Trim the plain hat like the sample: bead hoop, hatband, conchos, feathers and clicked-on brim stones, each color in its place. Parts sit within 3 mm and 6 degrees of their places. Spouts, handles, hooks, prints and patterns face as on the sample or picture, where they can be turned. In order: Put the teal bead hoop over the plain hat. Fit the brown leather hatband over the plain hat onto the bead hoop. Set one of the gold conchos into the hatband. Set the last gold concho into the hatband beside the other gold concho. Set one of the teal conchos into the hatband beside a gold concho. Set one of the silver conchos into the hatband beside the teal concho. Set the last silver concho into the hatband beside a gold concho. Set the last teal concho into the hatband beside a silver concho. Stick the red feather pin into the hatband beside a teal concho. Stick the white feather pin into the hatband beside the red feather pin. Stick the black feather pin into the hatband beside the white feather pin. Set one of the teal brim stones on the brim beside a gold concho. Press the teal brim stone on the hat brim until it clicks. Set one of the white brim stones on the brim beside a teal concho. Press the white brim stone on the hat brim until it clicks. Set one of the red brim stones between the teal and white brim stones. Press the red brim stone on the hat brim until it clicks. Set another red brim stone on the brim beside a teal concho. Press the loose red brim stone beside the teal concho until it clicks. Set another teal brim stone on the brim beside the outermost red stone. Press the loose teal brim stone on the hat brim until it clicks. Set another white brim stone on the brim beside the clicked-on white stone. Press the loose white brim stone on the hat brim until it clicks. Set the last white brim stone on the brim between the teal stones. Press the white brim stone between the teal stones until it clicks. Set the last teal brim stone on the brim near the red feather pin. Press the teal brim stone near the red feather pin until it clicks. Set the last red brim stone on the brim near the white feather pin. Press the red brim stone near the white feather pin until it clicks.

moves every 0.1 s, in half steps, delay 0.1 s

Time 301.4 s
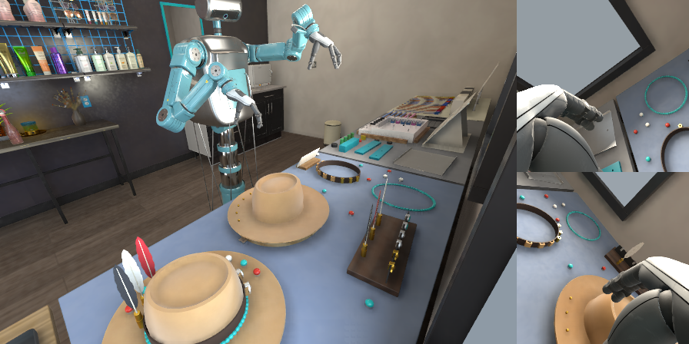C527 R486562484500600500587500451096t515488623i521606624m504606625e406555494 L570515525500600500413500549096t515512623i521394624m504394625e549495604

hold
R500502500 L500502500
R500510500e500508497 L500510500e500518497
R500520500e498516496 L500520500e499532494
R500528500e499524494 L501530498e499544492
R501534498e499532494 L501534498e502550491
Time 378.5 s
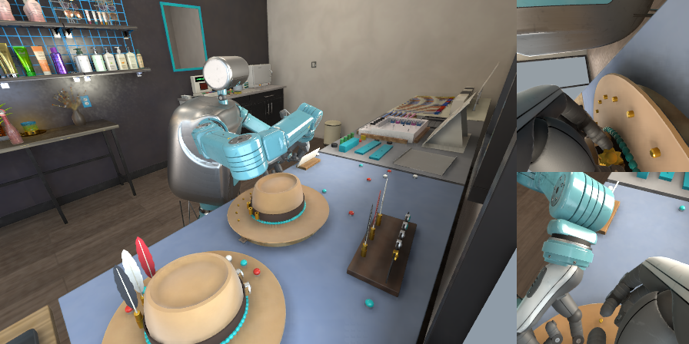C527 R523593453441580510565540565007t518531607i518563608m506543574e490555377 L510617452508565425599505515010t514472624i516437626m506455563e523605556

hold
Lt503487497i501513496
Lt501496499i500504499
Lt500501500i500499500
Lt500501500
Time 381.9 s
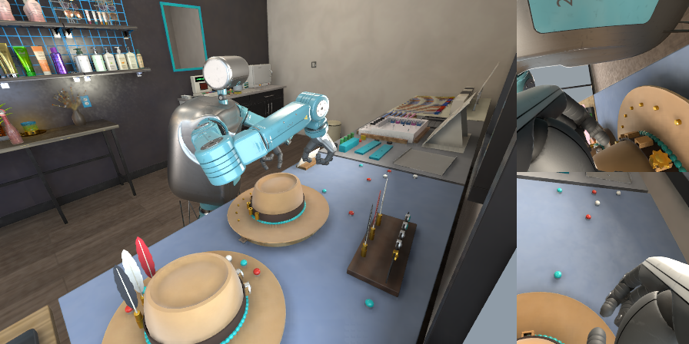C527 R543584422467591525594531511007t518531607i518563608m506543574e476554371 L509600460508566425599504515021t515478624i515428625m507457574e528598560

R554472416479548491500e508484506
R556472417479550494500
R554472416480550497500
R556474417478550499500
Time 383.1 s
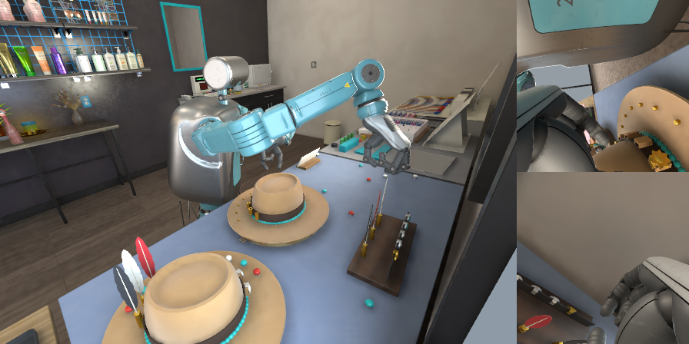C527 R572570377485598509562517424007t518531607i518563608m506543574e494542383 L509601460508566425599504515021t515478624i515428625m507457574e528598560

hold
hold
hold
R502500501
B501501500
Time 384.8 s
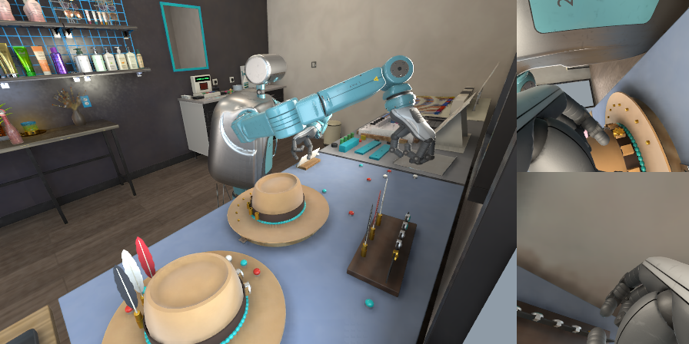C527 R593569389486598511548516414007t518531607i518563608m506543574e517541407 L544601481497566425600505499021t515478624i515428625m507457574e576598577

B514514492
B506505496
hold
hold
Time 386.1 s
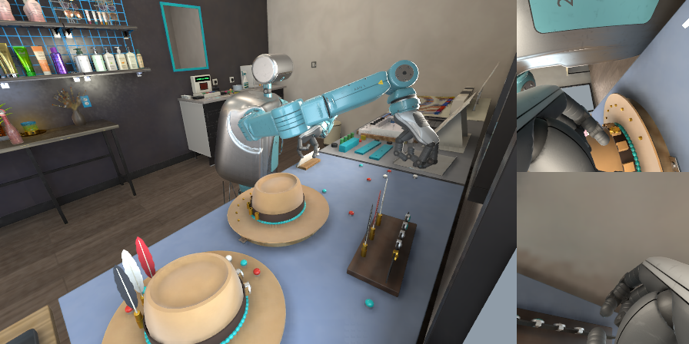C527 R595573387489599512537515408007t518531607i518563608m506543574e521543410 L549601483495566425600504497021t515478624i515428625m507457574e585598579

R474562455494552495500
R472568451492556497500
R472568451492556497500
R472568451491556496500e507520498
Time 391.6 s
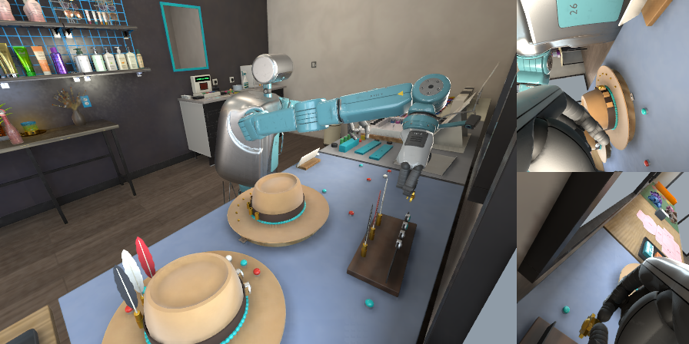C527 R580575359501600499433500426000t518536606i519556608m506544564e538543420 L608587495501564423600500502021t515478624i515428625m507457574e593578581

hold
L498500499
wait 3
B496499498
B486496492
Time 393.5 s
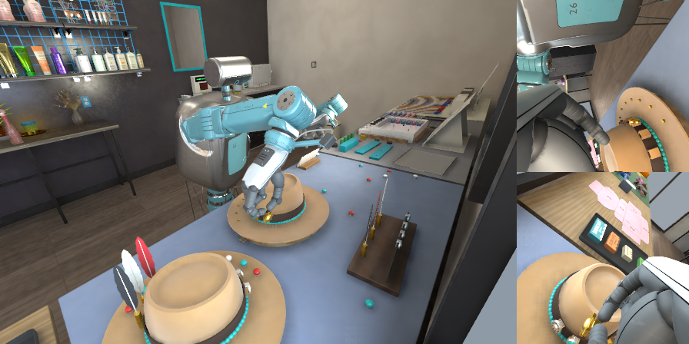C527 R500576347501600498421500439000t518535607i519555607m506545563e469543415 L552587475488564424599500485021t515478624i515428625m507457574e552578563

hold
hold
hold
hold
hold
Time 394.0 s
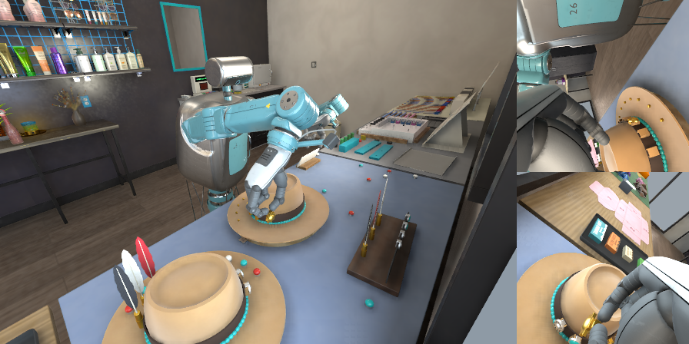C527 R501576347501600498421500439000t518535607i519555607m506545563e470543415 L553587476488564424599500485021t515478624i515428625m507457574e553578563

R504502511500494500500
R512504524500486500500
R517506541500478500500
R524508558500468500500
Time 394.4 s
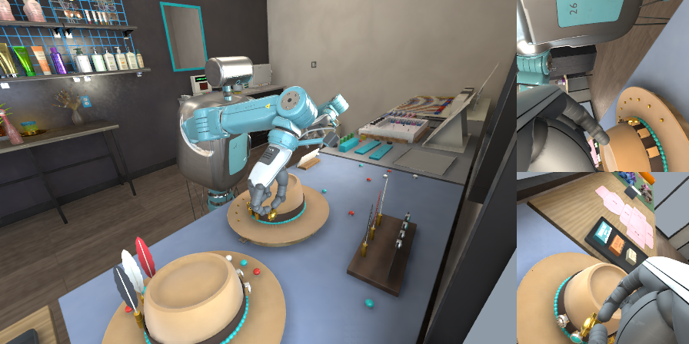C527 R503576351501600498425499433000t518535607i519555607m506545563e465543412 L553587476488564424599500485021t515478624i515428625m507457574e553578563

R532510577500458497500
R538512592501450498500
R541514601501444498500e461504488
R544514607501442498500e470502493
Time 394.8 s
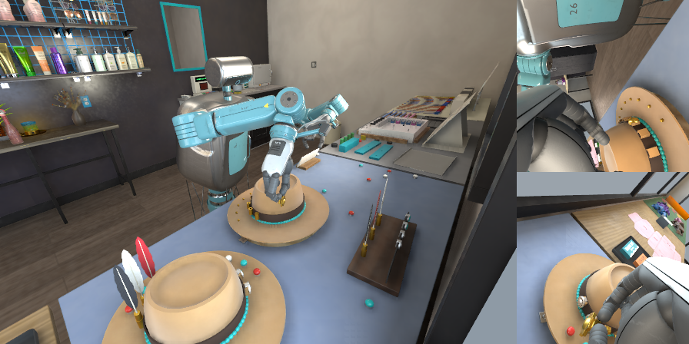C527 R510578368502600498450499413000t518535607i519555607m506545563e453545407 L553587476488564424599500485021t515478624i515428625m507457574e553578563

R546516608501442498500e482500497
R547516606503442500500
R546516605503442500500t501507497
R546516608501440498500
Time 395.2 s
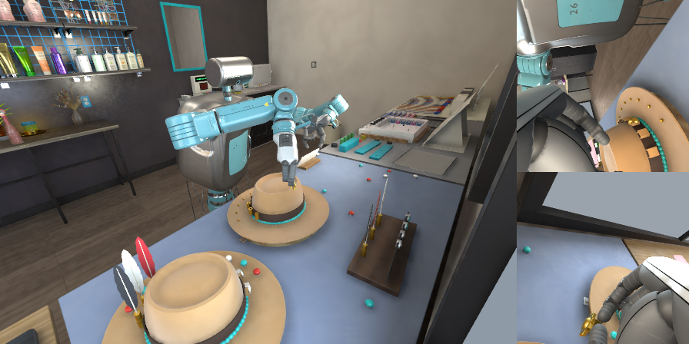C527 R520582390504600499490499400000t518535607i519555607m506545563e448545406 L553587476488564424599500485021t515478624i515428625m507457574e553578563

R546516608502440497500e510498503
R547516606503440500500e518492506
R546514605503442500500
R546514605503442500500
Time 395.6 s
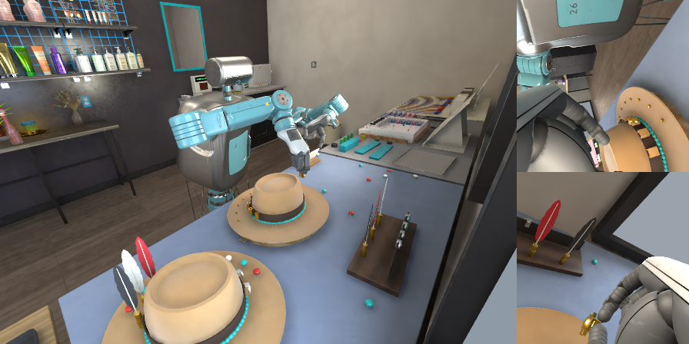C527 R529585413504600501534499406000t518535607i519555607m506545563e451545407 L553587476488564424599500485021t515478624i515428625m507457574e553578563

R546514605502442497500
R546516605502442497500e536498512
R546516605503442500500e539494515
R546516605503442500500
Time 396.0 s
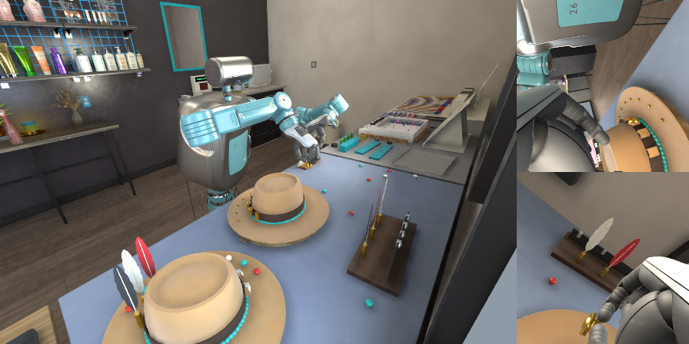C527 R539588435504600504570500428000t518535607i519555607m506545563e458545409 L553587476488564424599500485021t515478624i515428625m507457574e553578563

R545516600503444500500
R543512593503446500500
R535510579501454498500
R529510565501464498500
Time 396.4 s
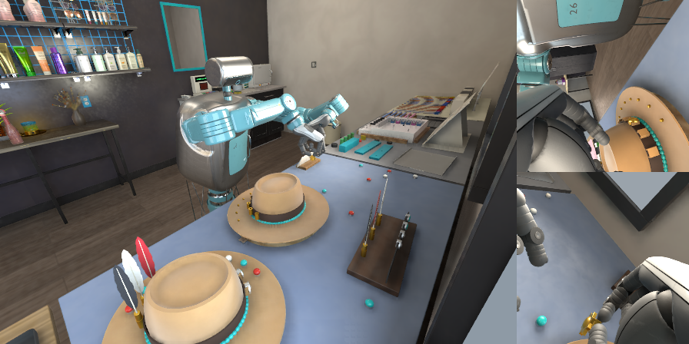C527 R548591456502600506592501462000t518535607i519555607m506545563e468545413 L553587476488564424599500485021t515478624i515428625m507457574e553578563

R520506546501476498500e522502511
R513504530503484500500e514500508
Rt501507496i501495498e505498504
R502500504
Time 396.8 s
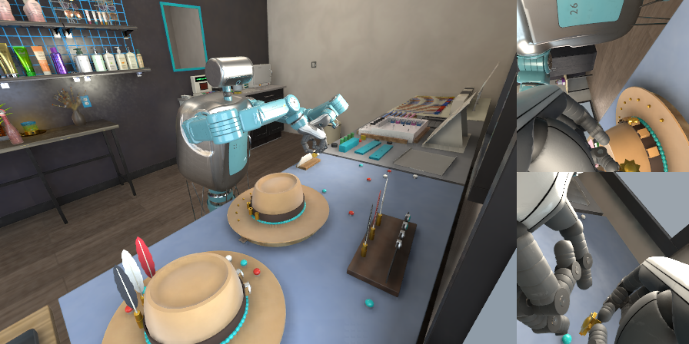C527 R552592465501600507597500478000t518535607i519555607m506545563e474546416 L553587476488564424599500485021t515478624i515428625m507457574e553578563

hold
R500502500
hold
hold
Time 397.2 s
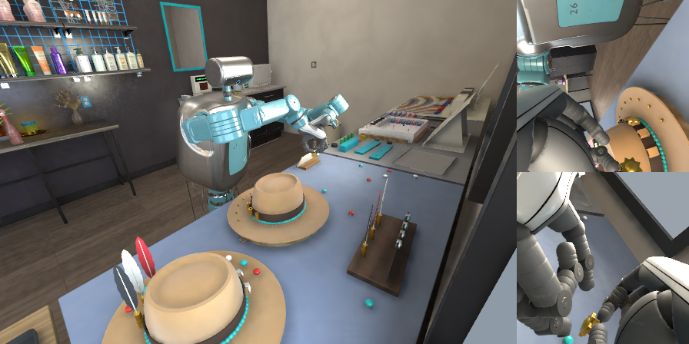C527 R552592465501600507597500478000t518535607i519555608m506545563e474546416 L553587476488564424599500485021t515478624i515428625m507457574e553578563

L499506494499500494500
L498512489496502489500
L497518480495502486500
L498522476497500485500
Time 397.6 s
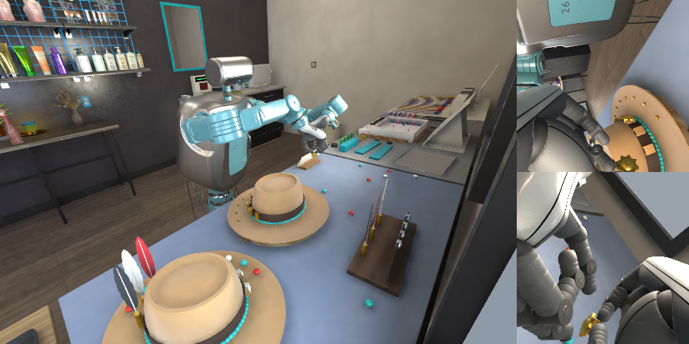C527 R552592465501600507597500478000t518535607i519555608m506545563e474546416 L553589474491563423599495484021t515478624i515428625m507457574e553578563

L498522476497500490500
L499518482498500496500
L500510490
hold
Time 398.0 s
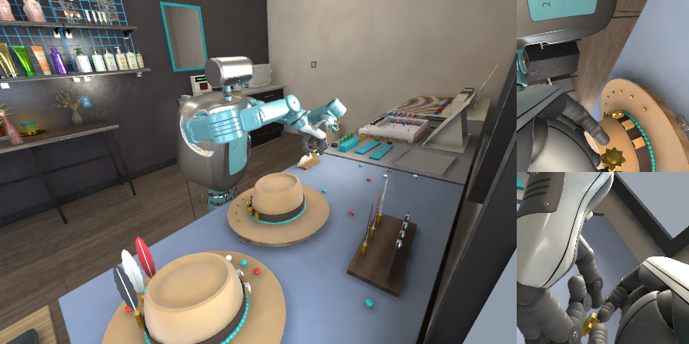C527 R552592465501600507597500478000t518535607i519555608m506545563e474546416 L552593469495563422598489484021t515478624i515428625m507457574e551579560

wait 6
Lt501495500i500503500
hold
Lt500496500i499504500
Lt500497500i500503500
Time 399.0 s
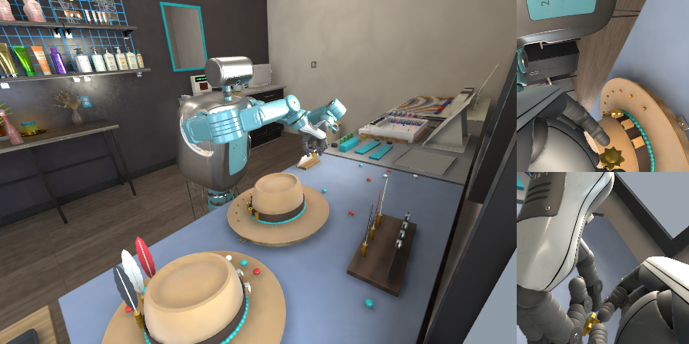C527 R552592465501600507597500478000t518535607i519555608m506545563e474546416 L552593469495563422598489484016t515475624i515430625m507457574e551580560

L500498500t500497500i500504500
Lt500497500i500504500
Lt500497500i500504500
Li500502499
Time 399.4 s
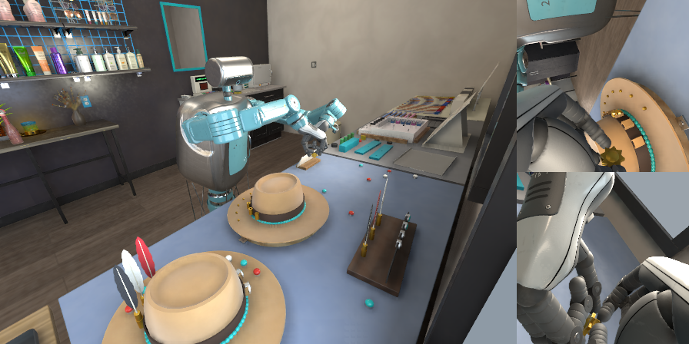C527 R552592465501600507597500478000t518535607i519556608m506545563e474546416 L552593469495563422598489484012t515472624i515434625m507457574e551579560

Lt500492498i501508498m500500498
Lt501486496i502513496m500500497
Lt501486496i502514496m500500497
Lt501485496i502514496m500500497
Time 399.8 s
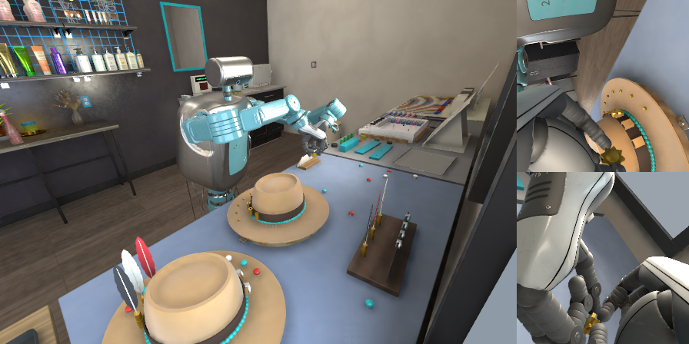C527 R552592465501600508597500478000t518535607i519556608m506545563e474546416 L552593469495563422598489484010t515471624i515435625m507456572e551579560

Lm500500497
Li502514496m500500497
Lm500500497
Rt500503498i500497498
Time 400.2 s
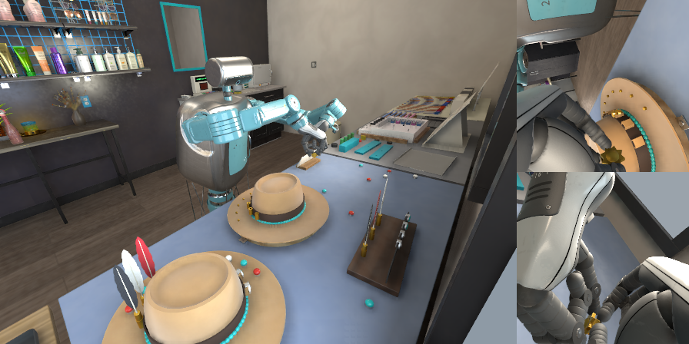C527 R552592465501600507597500478000t518535607i519556608m506545563e474546416 L552593469495563422598489484009t516470624i515436625m507456568e551579560

Rt500499500i500499500 Lm500500497
Ri500501500
Rt500498500i500502500
Rt500497500i500503500 Lm500499498
Rt500495501i499507500m500499505
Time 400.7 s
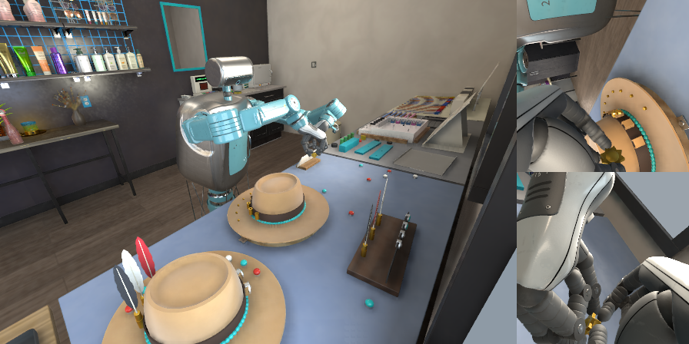C527 R552592465501600507597500478002t518534607i519557608m506545563e474546416 L552593469495563422598489484009t515470624i515435625m507456564e551579560

Rt500497500m500498507
Rm500498507
Rt500500499m500500506
Rm500500505
